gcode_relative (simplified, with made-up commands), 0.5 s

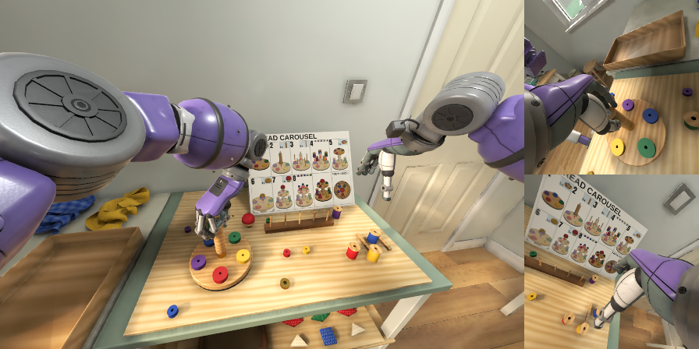R 535 -345 231, 0 0 -100, 99 -17 0, 96, tips 15 -12 123, 21 106 124, 4 106 125, -13 107 122. L 535 51 133, 0 0 -100, 64 -77 0, 26, tips 15 -27 124, 24 -67 125, 7 -68 126, -10 -40 64. Base. Head -8 29. Camera 202 -13 459, 87 -13 -48, -15 -99 0

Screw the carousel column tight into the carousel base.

T2 G91 G1 X-0.4 Y0.0 Z0.0 A0.0 B0.0 C0.2 S6.6
T2 M100 (thumb) 0.0 -7.1 -1.7
T2 M100 (index) -0.7 6.9 -1.0
T2 M100 (middle) -0.8 8.3 -2.2
T2 M100 (ring) 0.0 0.0 0.3
